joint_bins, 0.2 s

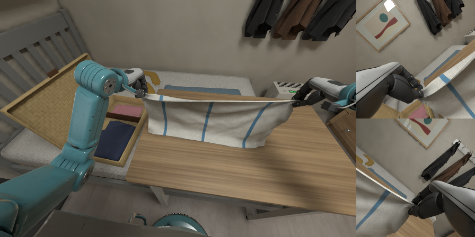R joints 39 67 -22 120 48 -65 41, 538 -347 518, 29 6 -96, 96 -1 29, 0, tips 15 40 125, 21 52 126, 2 47 124. L joints 37 19 -13 124 15 -94 23, 546 204 499, 29 -7 -95, -96 1 -29, 0, tips 15 -37 125, 22 -50 126, 3 -47 123. Torso joints 298. Base. Head 8 50. Camera 148 11 833, 64 9 -77, 14 -99 0

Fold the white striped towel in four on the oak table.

135 117 121 114 125 128 119 0 128 128 128 128 128 128 128 128 128 130 126 127 114 128 138 126 0 128 128 128 128 128 128 128 128 128 128 128 128 128 128 128
